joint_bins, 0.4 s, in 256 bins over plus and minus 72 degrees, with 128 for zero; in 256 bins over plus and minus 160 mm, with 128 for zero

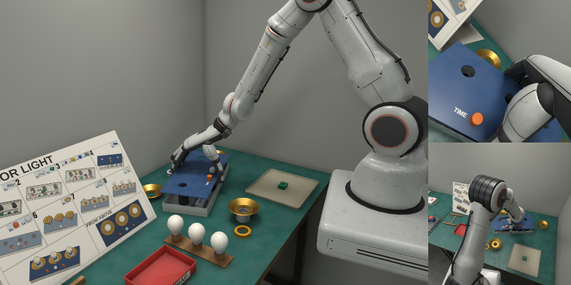R joints 21 31 117 91 22 -127, 627 -116 60, 2 1 -100, 98 18 2, 136, tips 22 -18 173, 30 157 172, 5 149 176, -18 154 171, -40 148 145. Torso joints 576. Base. Camera 151 775 594, 39 -84 -37, -91 -41 -1

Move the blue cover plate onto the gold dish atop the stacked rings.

128 126 128 122 127 135 251 128 127 127 128 127 128 129 127 128 128 127 128 128 128 128 128 128 128 128
